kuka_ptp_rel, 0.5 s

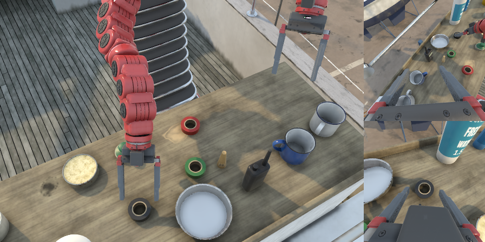R joints -16 8 26 16 27 -20 30, 706 -403 53, 58 -33 -74, -50 -87 0, 80. L joints -16 15 27 24 73 -33 159, 698 42 291, 50 -47 -73, -76 -64 -11, 80. Torso joints 738. Camera 1039 -457 839, -51 28 -81, 48 88 0

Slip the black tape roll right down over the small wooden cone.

R: PTP_REL {A1 -2.11, A2 1.94, A3 -1.55, A4 -3.75, A5 -2.02, A6 2.84, A7 -5.89}
L: PTP_REL {A1 -0.10, A2 0.01, A3 -0.02, A4 -0.02, A5 -0.10, A6 -0.01, A7 -0.02}
